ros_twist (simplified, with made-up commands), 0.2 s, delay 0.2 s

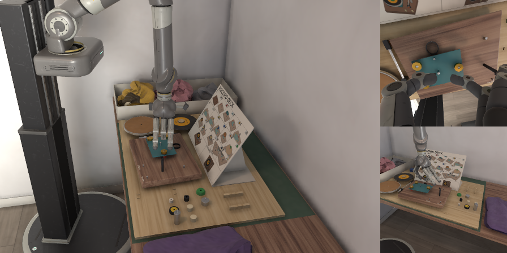R 450 -41 132, 0 -6 -100, 6 -100 6, 27, tips 0 -26 157, 30 124 158, 0 24 160, -30 125 157. Base. Camera 602 -1379 959, -3 87 -50, 100 5 3

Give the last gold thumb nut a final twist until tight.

twist: {linear: {x: 0.005, y: -0.079, z: -0.051}, angular: {x: -0.02, y: 0.01, z: -0.95}}
gripper: {position: 0.027}
thumb: {thumb_x: 0.000, thumb_y: 0.000, thumb_z: 0.000}
index: {index_x: 0.000, index_y: 0.002, index_z: -0.005}
middle: {middle_x: 0.000, middle_y: 0.000, middle_z: 0.000}
ring: {ring_x: 0.000, ring_y: 0.000, ring_z: 0.000}
cmd_vel: {linear: {x: 0.000, y: 0.000}, angular: {z: 0.00}}
